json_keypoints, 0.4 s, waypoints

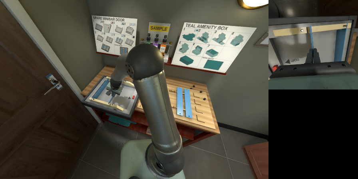R 474 291 102, 10 27 -96, 36 89 29, 3. Base. Camera 11 145 697, 65 -4 -76, -6 -100 0
{"arm": {"points": [461.8, 258.6, 216.5, 470.3, 281.2, 98.4, 478.5, 301.7, 105.2]}, "base": [0.0, 0.0, 0.000]}

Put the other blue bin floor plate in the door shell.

{"arm": {"points": [460.8, 257.2, 211.1, 470.1, 281.0, 93.4, 477.3, 298.8, 99.3]}, "base": [-0.2, 0.2, 0.000]}
